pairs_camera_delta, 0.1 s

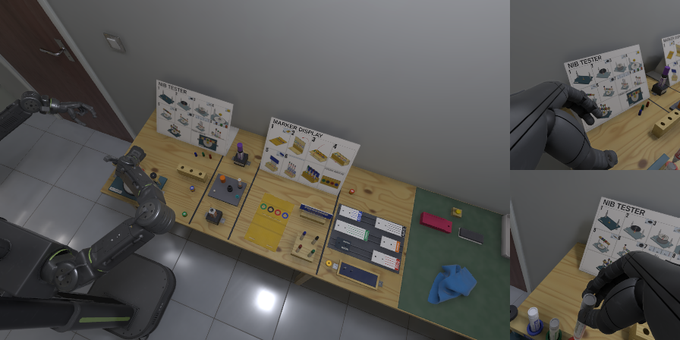R -538 -58 1285, -46 22 86, 36 -84 41, 9, tips 13 25 105, 20 47 105, 5 47 105, -8 35 49, -18 34 44. L -712 -215 1255, 52 68 52, -58 73 -36, 41, tips 13 -13 105, 20 -66 106, 5 -66 105, -9 -34 55, -18 -32 50. Base. Camera 1382, 0 -44 -90

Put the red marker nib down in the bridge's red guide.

R: position x=-8 y=+2 z=-1 rotation rx=-0.1 ry=-0.5 rz=-0.1 grip=-9 thumb thumb_x=+1 thumb_y=+8 thumb_z=-2 index index_x=-1 index_y=-5 index_z=-2 middle middle_x=+0 middle_y=-4 middle_z=-2 ring ring_x=+0 ring_y=+0 ring_z=+0 little little_x=+0 little_y=+0 little_z=+0 | L: position x=+0 y=+0 z=+0 thumb thumb_x=+0 thumb_y=+1 thumb_z=+0 index index_x=+0 index_y=+0 index_z=+0 middle middle_x=+0 middle_y=+0 middle_z=+0 ring ring_x=+0 ring_y=+0 ring_z=+0 little little_x=+0 little_y=+0 little_z=+0 | base forward=+0 left=+0 turn_left=+0.0
